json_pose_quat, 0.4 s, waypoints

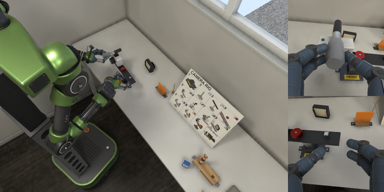R 415 -173 1001, 76 -10 -64, -13 -99 -1, 38, tips 0 -28 145, 12 27 147, -12 27 147. L 479 45 1039, 86 -28 -43, -30 -95 1, 25, tips 0 20 144, 12 -22 146, -12 -22 146. Base. Camera -137 -771 2124, 41 33 -85, 62 -78 0
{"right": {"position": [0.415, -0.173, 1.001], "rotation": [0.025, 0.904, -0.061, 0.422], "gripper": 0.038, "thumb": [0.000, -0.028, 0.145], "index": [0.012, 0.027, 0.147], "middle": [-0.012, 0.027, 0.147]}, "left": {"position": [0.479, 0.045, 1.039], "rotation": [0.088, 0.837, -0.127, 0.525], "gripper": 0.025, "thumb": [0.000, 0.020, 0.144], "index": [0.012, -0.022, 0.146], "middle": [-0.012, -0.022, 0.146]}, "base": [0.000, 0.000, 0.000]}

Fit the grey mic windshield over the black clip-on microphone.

{"right": {"gripper": 0.037, "index": [0.012, 0.026, 0.146], "middle": [-0.012, 0.026, 0.146]}, "left": {"position": [0.483, 0.044, 1.034], "rotation": [0.099, 0.789, -0.115, 0.596], "gripper": 0.010, "thumb": [0.000, 0.008, 0.139], "index": [0.012, -0.010, 0.142], "middle": [-0.012, -0.010, 0.142]}}
